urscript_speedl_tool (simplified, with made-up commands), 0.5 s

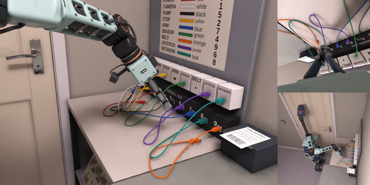R 89 282 699, 56 82 14, -25 0 97, 0. Base. Camera 405, 0 33 94, 100 -1 0

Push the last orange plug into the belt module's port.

speedl(in_tool([-0.011, -0.064, 0.145, 0.07, -0.01, 0.10]), a=5)
rq_move(255)
set_base([0.000, 0.000, 0.000])
